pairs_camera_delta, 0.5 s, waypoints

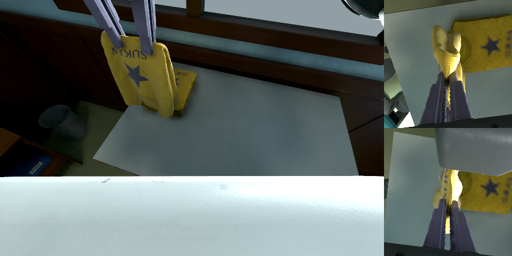R -99 -187 325, -15 45 88, 30 -83 47, 7. L -172 -208 336, 15 53 83, 30 -83 47, 7. Base. Head 0 60. Camera 1257, 0 -50 -87

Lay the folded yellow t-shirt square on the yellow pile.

R: position x=-3 y=+34 z=+30 rotation rx=-0.9 ry=+2.6 rz=-1.4 grip=+1 | L: position x=-6 y=+34 z=+30 rotation rx=+0.8 ry=-2.9 rz=+1.7 grip=-2 | base forward=+0 left=+0 turn_left=+0.0
